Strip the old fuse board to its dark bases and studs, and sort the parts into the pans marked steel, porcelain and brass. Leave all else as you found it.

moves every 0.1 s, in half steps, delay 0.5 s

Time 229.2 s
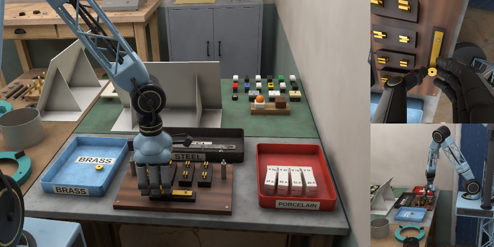C530 R472659445500600499516499401020t500478675i530516677m500521678r470514676e417492421

R502498500500386502500
R502500500502384500500
R502500498502384500500
R502498498500384500500
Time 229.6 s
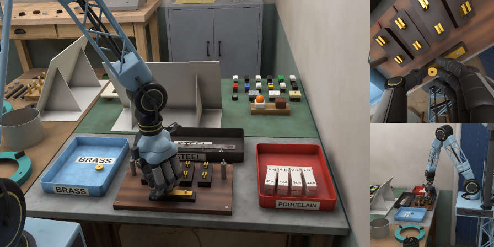C530 R472659445500600499582499443019t500478675i530515677m500521678r470514676e424489415

R502500500500382500500
R502500500500382500500
R502500500500384500500
R502500500500384500500
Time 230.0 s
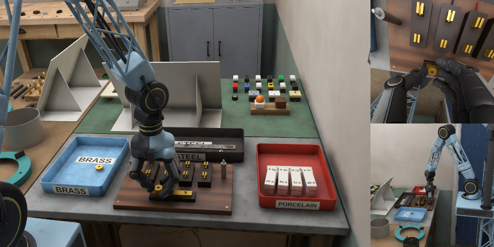C530 R472660445500600500600500510019t500478675i530515677m500521678r470513676e430488410

R502500500500382500500
R502500500498382502500
R500500500498384500500
R500500500500384500500
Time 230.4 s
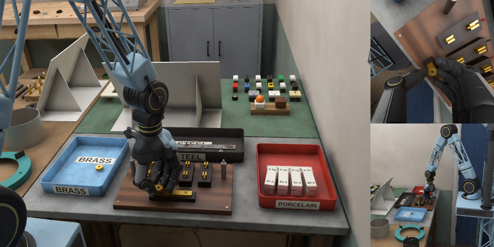C530 R472659444501600500551500586019t500478675i530515677m500521678r470513676e439487403

R500500500500382500500
R500500500500382502500
R500500500500384500500
R500500498500388500500
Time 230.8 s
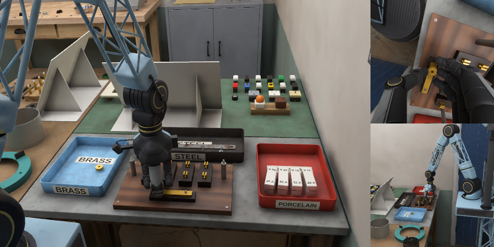C530 R472659445500600500471500596019t500478675i530515677m500521678r470513676e446487398

R500500498500388500500
R500500500500388500500
R500500498500388500500
R500500498500390500500
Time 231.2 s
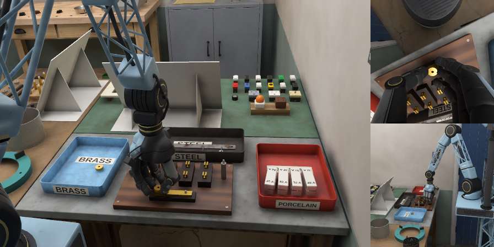C530 R472659445500600500410500543019t500479675i530515677m500521678r470513676e454488393

R500500498500390500500
R500500498500390500500
R500500498500394500500
R502500496500428500500
